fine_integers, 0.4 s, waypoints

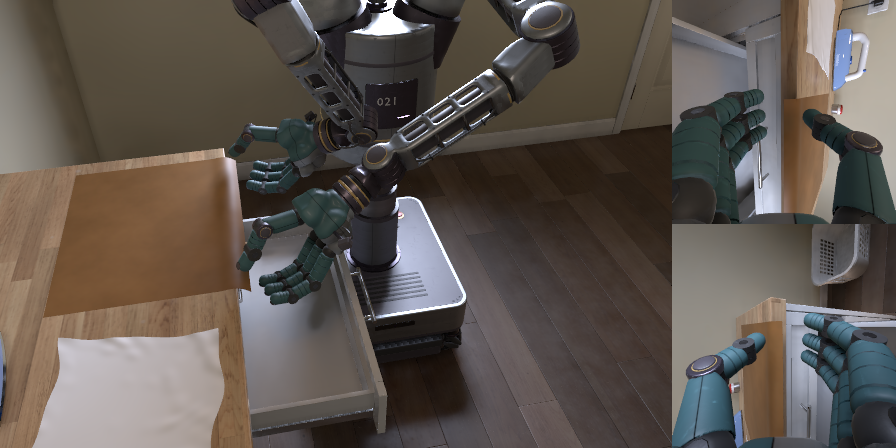R 263 -417 912, -40 -80 -45, 0 49 -87, 64, tips 0 -48 232, 37 45 235, 0 45 235, -37 45 234. L 699 -422 913, 29 -82 -49, 0 -51 86, 65, tips 0 48 232, 37 -45 235, 0 -45 235, -37 -45 235. Camera 1678 -429 1831, -76 13 -63, 19 98 -2
26257,-41659,91222,-2902,-23992,13945,6448,0,-4764,23195,3685,4506,23478,0,4514,23476,-3685,4484,23448,69927,-42152,91275,20873,1732,3090,6507,0,4809,23171,3685,-4529,23459,0,-4529,23459,-3685,-4529,23459

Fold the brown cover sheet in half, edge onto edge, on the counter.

26341,-45528,90222,-2850,-24157,13909,6197,0,-4561,23195,3685,4310,23478,0,4318,23476,-3685,4288,23448,69815,-45967,90275,20776,1817,3131,6249,0,4606,23171,3685,-4332,23459,0,-4331,23459,-3685,-4331,23459
